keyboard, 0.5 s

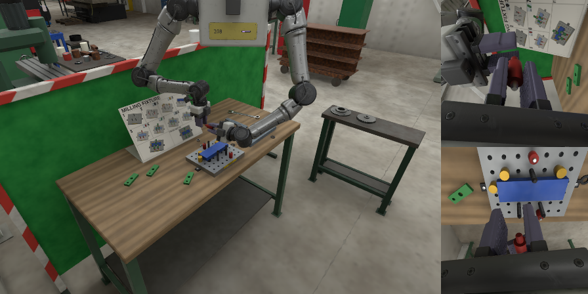R -99 643 1144, 0 100 0, 55 0 83, 24. L -45 649 1109, -83 1 56, -19 94 -29, 19. Base. Camera 1739, 0 57 82, 100 1 0

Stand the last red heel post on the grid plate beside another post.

R> a41 f20 s22 e9 z20 L> d18 f17 s12 k19 e13 l6 x19
